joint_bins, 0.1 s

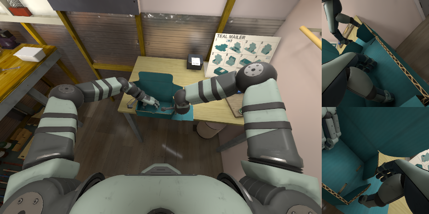R joints 104 14 51 108 59 34 14, 493 -96 911, 1 2 -100, 98 -19 1, 54, tips 13 6 105, 17 72 105, 3 73 105, -11 74 102. L joints 88 24 61 72 30 -31 -123, 517 67 874, 1 -2 -100, 6 100 -2, 70, tips 13 2 104, 18 -80 105, 3 -81 105, -10 -81 102. Torso joints 805. Base. Head 0 58. Camera 118 0 1524, 53 0 -85, 0 -100 0

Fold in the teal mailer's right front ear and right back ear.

127 122 130 123 131 126 131 172 128 128 128 128 128 128 128 128 128 128 128 128 128 128 128 128 128 128 128 213 128 128 128 128 128 128 128 128 128 128 128 128 128 128 128 128 128 128
